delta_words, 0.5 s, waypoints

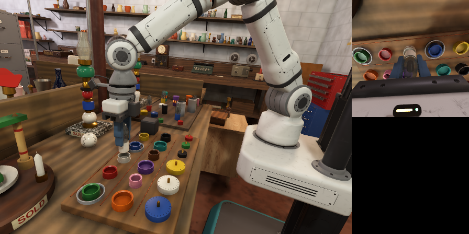R -127 247 458, 1 100 0, 25 0 97, 28. Camera 340, 3 35 94, 100 -9 0

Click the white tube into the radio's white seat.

R right 1 down 13 near 2 close 27
